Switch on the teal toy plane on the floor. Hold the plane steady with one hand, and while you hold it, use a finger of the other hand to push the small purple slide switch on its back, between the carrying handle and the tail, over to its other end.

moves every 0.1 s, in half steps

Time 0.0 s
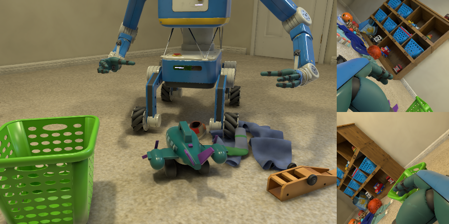C519 R457547521567497426426503433096t515488623i521606624m504606625e452525650 L589554488401497488488498599096t515512623i521394624m504394625e648512584

R500498500 L500498500
Lt507496501i500497499m500499500
Lt537474501i501491496m500491499
Lt557443487i503475486m500478495
Lt549418466i505470479m500461483
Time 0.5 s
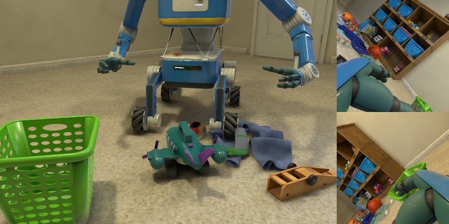C519 R457547521567497425426503433096t515488623i521606624m504606625e452525650 L589554488401496488488498599089t553488623i522385620m504383624e648512584

Lt510413453i504473478m500465479
Lt486439464i503484485
Lt480469481i501494494m500492492
Lt487490496i501497497m500499499
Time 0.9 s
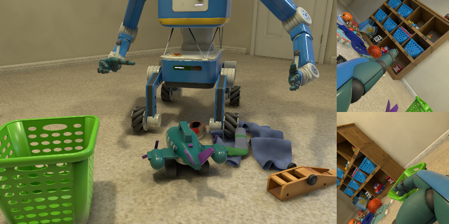C519 R457547521567497425426503433096t515488623i521606624m504606625e452525650 L589554488401496488488498599032t564401577i526359600m504348604e648512584

Lt494502506i501509508m500524517
Lt491511513i502515513m501582518
Lt484517515i502527518m501606478
Lt478518511m501578442
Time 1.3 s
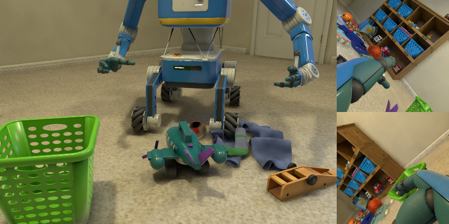C519 R457547521567497425426503433096t515488623i521606624m504606625e452525650 L589554488401496488488498599003t553406586i528370611m505406626e648512584

Li501514507
Lt490503499i500506503
Lt496503502m500500493
Rt500501500i500499500m500499500 Lt499503502
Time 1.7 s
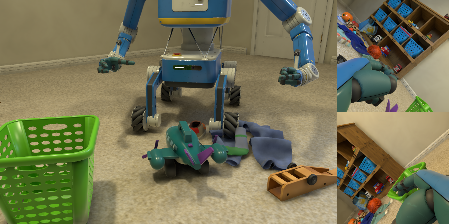C519 R457547521567497425426503433096t515488623i521606624m504606625e452525650 L589554488401496488488498599000t533419593i529389621m505460566e648512584

R504498497497496505500t500504501i500498501 L496498499497502496500t500503501
R511500492494492513500t500510503i500493502m500494500 L487502496495504493500
R524502485487484524500t500502501i500498501m500497500 L477506491492508487500
R535506477483476535500i500499500m500499500 L468512486489512481500
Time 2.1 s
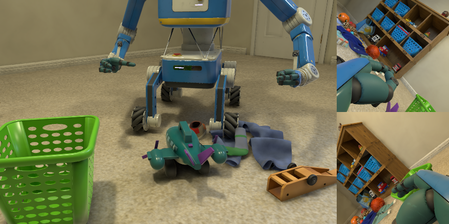C519 R459547519571500429429494430092t515495625i521601626m504602625e450526648 L587555487400500491491502600000t533422594i529390622m505460564e648512582

R543506472480468543500t500501500i500499500m500499500 L461514483487514476500
R545506472478466547500t500510502i500494502m500497501 L459516481486514474500
R545506472478466547500t500504500i500496500m500495500 L459516481486514474500
R546506469478468545500m500496500 L459514481486514474500
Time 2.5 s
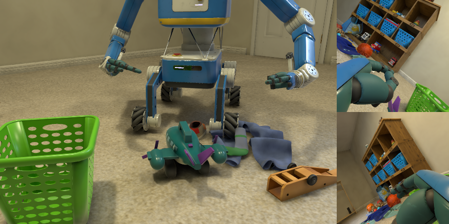C519 R468549514582515445453465419084t515499626i521597627m504600626e442527637 L579559484401516500502512599000t533422594i529390622m505460564e647513574

R546506469476468548500t500499499m500496500 L457514482486514472500
R549508471476466548500t500501499i500498499m500495500 L457514482486514472500
R547508471478466547500t500503500i500496500 L459514479486516474500
R548508469478466547500t500503500i500496500m500496500e468494428 L459514479484516474500
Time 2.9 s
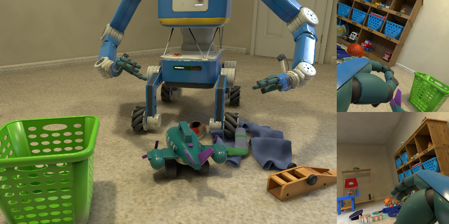C519 R477552509585532459482444419080t515499625i521595625m504595626e434527623 L572563481406532506512519597000t533422594i529390622m505460564e646512566

R549508471478468547500t500504500i500495500m500495500e474492427 L459514479484514474500
R549510471476468546500m500495500 L459514481486514474500
R547510473476468546500t500503500i500496500m500495500 L459514479486514474500
R549512473478466547500t500504500i500495500m500495500 L459516479486516474500
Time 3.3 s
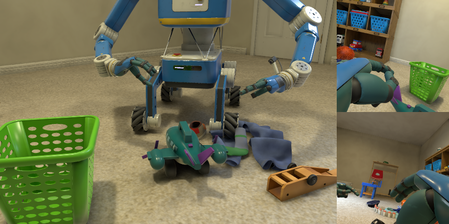C519 R487556503578556472524432431070t515504625i521589625m504588626e430525609 L563567477415551512528526592000t533422594i529390622m505460564e645511556

R549512473479466549500m500495500 L459516479484516474500
R549514473476466548500t500505500i500495500m500495500 L459516481486514472500
R549516473476468548500i500495500m500495500 L459516481486514472500
R549518473478468547500t500505500i500495500m500495500 L459516481486514474500
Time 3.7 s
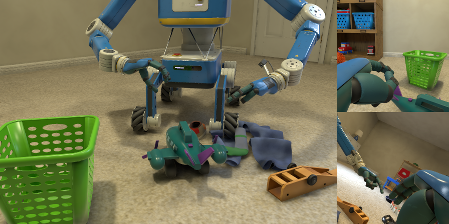C519 R497560498562575478560436451059t515508625i521583625m504582626e425520593 L555572473427567514542528586000t533422594i529390622m505460564e642509546

R547520473478468547500i500495500m500496500 L459520481484514474500
R545522476478468545500t500504500 L459520481484516474500
R545524478476466546500t500504500 L461520483486516474500
R545526478476466548500t500504500 L463522483486514474500
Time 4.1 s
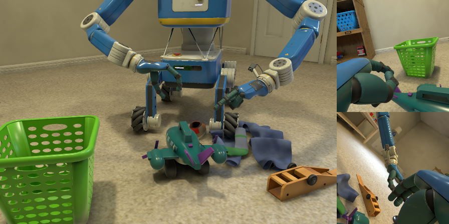C519 R505566493540588477586455476050t515513625i521578625m504578626e426513576 L548577470441580514556528578000t533422594i529390622m505460564e637506534

R543530478476468548500t500504499i500496499m500498499e526472422 L464526485486514474500
R542532480478468547500t500501500i500499500m500499500 L464528485484514474500
R534534483480470543500i500501500 L470526486486514474500
R528530486481474539500m500501500 L476524489487512478500
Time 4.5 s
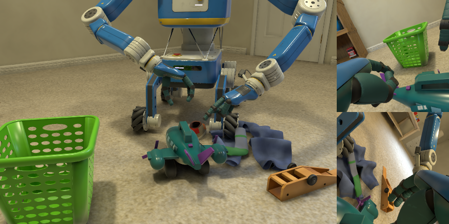C519 R512573488517594469599483502046t515516624i521577625m504577625e431508561 L541584466457590510568524570000t533422594i529390622m505460564e630501523

R519526491486480530500 L483518492490510483500
R513516494491486519500 L490514497494506489500
R506508497493492511500 L494506497497504492500
R502502500
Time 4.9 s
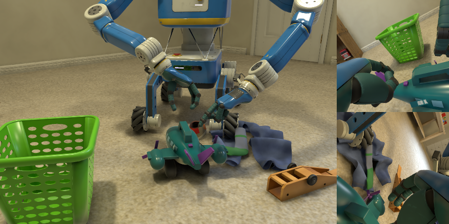C519 R514577486506593463599499513048t515515625i521578625m504578625e436506555 L539587465466594507573521565000t533422594i529390622m505460564e625499518

hold
R502496500500500500500
hold
hold
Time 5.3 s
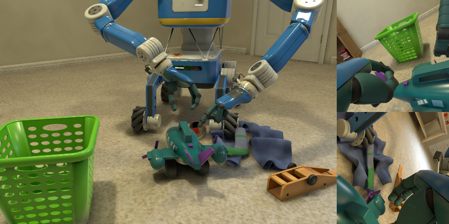C519 R515577486505593463599500513048t515515625i521578625m504578625e436506554 L539587465466594507573521565000t533422594i529390622m505460564e625499517

hold
R500496502 L500496502
L498494502
hold
R498496502
hold
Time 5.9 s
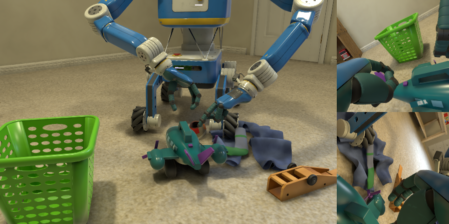C519 R515577486505593463599500513048t515515625i521578625m504578625e436506555 L539587465466594507573521565000t533422594i529390622m505460564e625498517

hold
R498508502 L498498502
R496522503t500501500 L494500503
R498540498t500507499i500496500m500498500 L491502505
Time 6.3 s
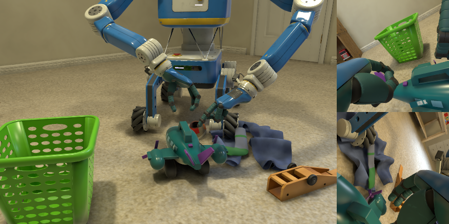C519 R514579486505593463599500513047t515515625i521578625m504578625e436506555 L539587466466594507573521565000t533422594i529390622m505460564e625498517

R497550494t500505500m500495500 L487504506
R499552490500498500500t500503500i500499500m500499500 L485506508
R500544488t501512498i500493499m500496499 L487508508
R501532490t500503500i500496500m500496500 L489510508
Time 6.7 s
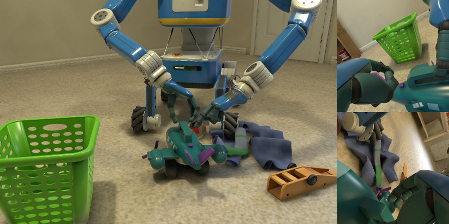C519 R514589485506593463599500514037t516523624i521574625m504575625e442511555 L536589467466594507573521564000t533422594i529390622m505460564e623499517

R501520492t500508498i500494499m500496499 L491512507
Rt499500501i500498501m500497501 L491514505498498500500
R500502498t499501501i500497501m500496501 L492514503
Rt500500501i500497501 L494512503
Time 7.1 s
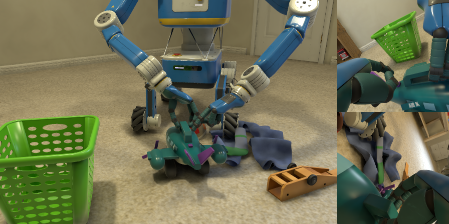C519 R514592483505593463599500514027t515527624i521568626m504570625e444513555 L534592468466594506573522565000t533422594i529390622m505460564e621502518

Rt500503500i500494500m500495500 L496510503
Rt500504500m500494500 L498506502
Rt501509498i500493498m500497499 L500504502
Rt502518494i500487495m500495497
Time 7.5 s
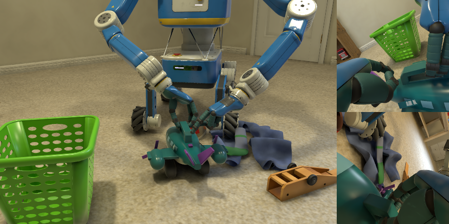C519 R514592483506593463599500514021t515529624i521565626m504565626e445513555 L534594468466594506573522565000t533422594i529390622m505460564e620504519

Rt502523491i499484494m500494496
Rt502519493i499486495m500494497
Rt502521493i499484495m500492498
Rt502522492i499483494
hold
Rt502521493i499484495m500493497
R500494500t502519493i500486495m500494497
Rt502518494i500486496
Rt502517495i500487496m500495498
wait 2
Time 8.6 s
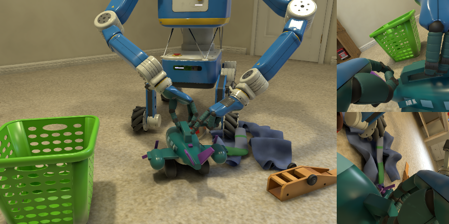C519 R514592483505593463599500514019t515530624i521564626m504565625e445513555 L534594468466594506573522565000t533422594i529390622m505460564e620505519

Rt501516495i499488496 L494508501
Rt501515495 L490522499502500498500
Ri500489496 L486530502
Rt501515496 L488528500e474536518
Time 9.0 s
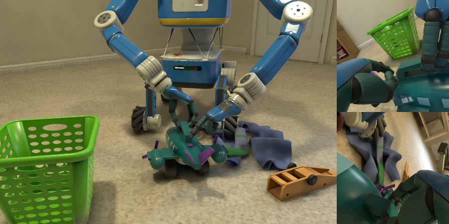C519 R514592483505593463599500514019t515530624i521564625m504565625e445513555 L532599468467594507573520565000t533422594i529390622m505460564e617508519

Rt501516495 L490524501e479536521
R500494500t501517495i499488496 L494518501e482526517
L495508497e487514508
Rt501518494i499487496 L499502494e490508503
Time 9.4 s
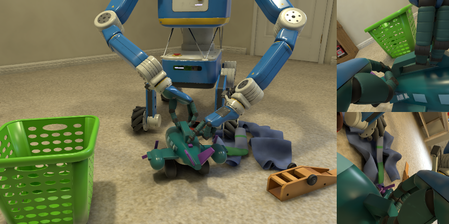C519 R514592483505593463599500514019t515530624i521564625m504565625e445512555 L531603468467594507573520565000t533422594i529390622m505460564e614513522

L501498492e492506501
L503496490e492504499
L502496488e492504499
L502496488e492504497
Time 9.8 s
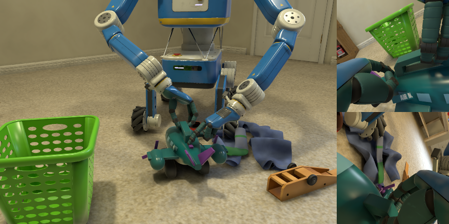C519 R514592483505593463599500514019t515530624i521564625m504565625e445512555 L531603466467594507573521565000t533422594i529391622m505460564e613514523

L501498490e492502497
Li499499499e494502499
L499496496
hold
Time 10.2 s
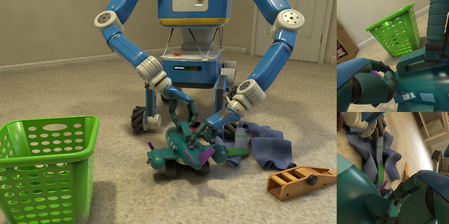C519 R514592483505593463599500514019t515530624i521564625m504565625e445512555 L531603465467594507573520565000t533422594i529391621m505460564e612514522

hold
L500496500i499499500
hold
hold
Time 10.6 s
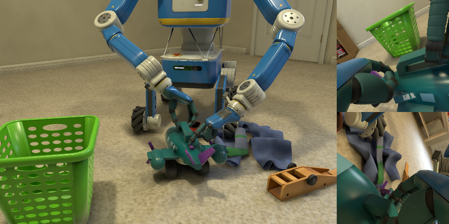C519 R514592483505593463599500514019t515530624i521564625m504565625e445512555 L531603465467594507573521565000t533422594i529391621m505460564e612514522

Rt501514496i499490497m501496499 L501494504
Rt500505499i500496499m500498500 L499492508
Rt500499500i500501500m500501500 L501482508
L505470507
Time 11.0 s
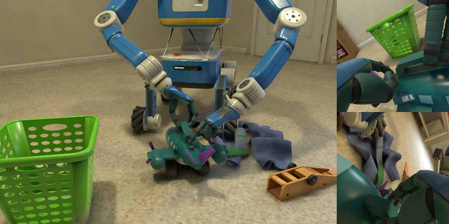C519 R514592483506593463599500514022t515528624i521565626m504566625e445512555 L532601466467594507573521565000t533422594i528390621m505460564e613513522

R498488502t500498500i500503500m500503500 L515454504i501500500
R497480505t500501500i500500499m500500499 L521444507
R495464509t500494500i500506500m500506500 L532436510
R491450511 L540432515
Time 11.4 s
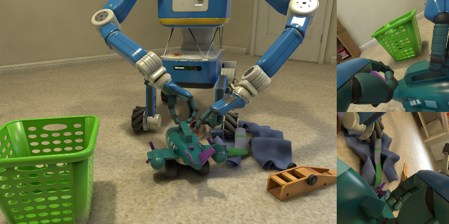C519 R514589484505593463599500514025t515527624i521567625m504568625e442511555 L535592467467594507573521565000t533422594i529390621m505460564e621502518

R484432516t500486500i500513500m500513500 L547434518
R477422521t500495500i500504500m500504500 L552440523
R467420525t500489500i500510500m500509500 L552450525
R461428524t500496500i500504500m500504500 L552456523
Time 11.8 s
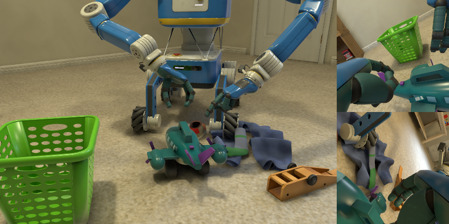C519 R509573488505593463599500514050t515514624i521579626m504579625e431504557 L547580471467594507573521565000t533422594i529390621m505460564e633490518

R459444524500500500500t500491500i500509500m500508500 L545466522
R464458519t500496500i500504500m500504500 L537474517
R472472514t500493500i500507500m500507500 L526482515
R481482509i500504500 L519486509
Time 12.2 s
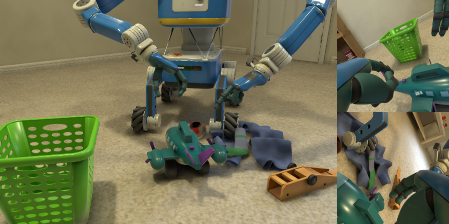C519 R502566492505593463599500514064t515507625i521587626m504587625e423499561 L554575474467594507573521565000t533422594i529390621m505460564e640485523

R491490505
hold
hold
hold
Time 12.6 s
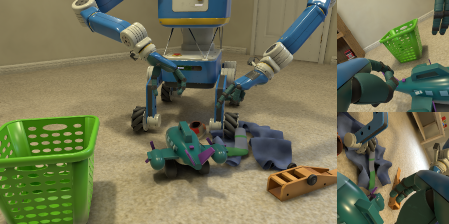C519 R501565492505593463599500514068t515505625i521588626m504589625e422498562 L554575475467594507573521565000t533422594i529390621m505460564e641485524

hold
hold
hold
R500500502
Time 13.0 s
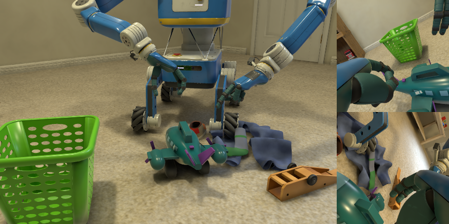C519 R501565492505593463599500514068t515505625i521588626m504589625e422498562 L554575475467594507573521565000t533422594i529390621m505460564e641485524

L500496502
hold
hold
hold
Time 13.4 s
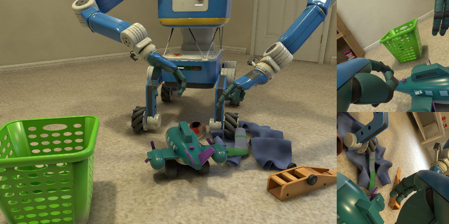C519 R501566492505593463599500514068t515505625i521588626m504589625e422498562 L554575475467594507573521565000t533422594i529390621m505460564e641484524

hold
hold
hold
hold
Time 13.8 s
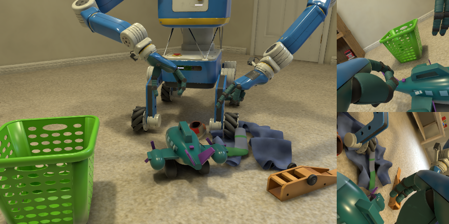C519 R501566492505593463599500514068t515505625i521588626m504589625e422498562 L554575475467594507573521565000t533422594i529390621m505460564e641484524

hold
hold
hold
hold
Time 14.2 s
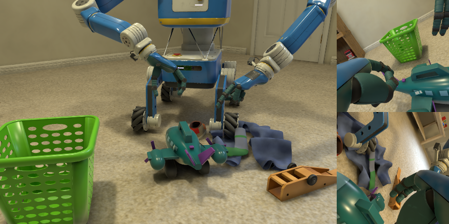C519 R501566492505593463599500514068t515505625i521588626m504589625e422498562 L554575475467594507573521565000t533422594i529390621m505460564e641484524

hold
hold
hold
hold
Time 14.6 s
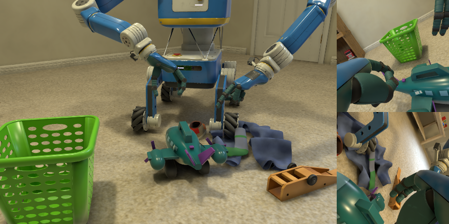C519 R501566492505593463599500514068t515505625i521588626m504589625e422498562 L554575475467594507573521565000t533422594i529390621m505460564e641484524

hold
hold
hold
hold
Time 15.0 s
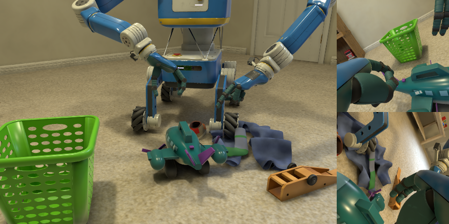C519 R501566492505593463599500514068t515505625i521588626m504589625e422498562 L554575475467594507573521565000t533422594i529390621m505460564e641484524

done
